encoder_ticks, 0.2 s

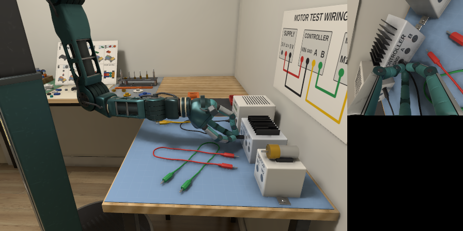R joints 73 2 94 -97 25 -81, 320 -466 46, 53 -60 -60, -40 45 -80, 4, tips 0 -8 151, 9 5 151, -10 6 152. Torso joints 641. Base. Camera -210 -781 364, 63 68 -39, 72 -69 -3
2879,2071,3122,940,2331,1129,4,0,-8,151,9,5,151,-10,6,152,641,0,0,2048

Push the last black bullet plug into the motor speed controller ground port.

2879,2071,3117,960,2330,1108,0,0,-7,150,4,2,149,-4,2,149,641,0,0,2048
